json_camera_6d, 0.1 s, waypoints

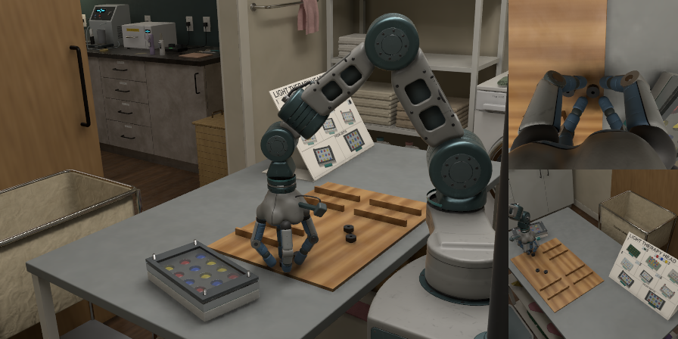R 66 190 1320, 5 95 32, -100 7 -5, 37, tips 0 -28 157, 28 0 157, 0 28 157, -29 0 158. Base. Camera 634, -5 -95 -32
{"arm": {"position": [0.066, 0.190, 1.320], "rotation": [0.070, 0.316, -0.946, -0.996, 0.073, -0.049], "gripper": 0.037, "thumb": [0.000, -0.028, 0.157], "index": [0.028, 0.000, 0.157], "middle": [0.000, 0.028, 0.157], "ring": [-0.029, 0.000, 0.158]}, "base": [0.000, 0.000, 0.000]}

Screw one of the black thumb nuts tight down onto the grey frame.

{"arm": {"position": [0.067, 0.193, 1.322], "rotation": [0.070, 0.316, -0.946, -0.996, 0.070, -0.050], "gripper": 0.029, "thumb": [0.000, -0.024, 0.157], "index": [0.024, 0.000, 0.157], "middle": [0.000, 0.023, 0.157], "ring": [-0.024, 0.000, 0.157]}, "base": [0.000, 0.000, -0.001]}
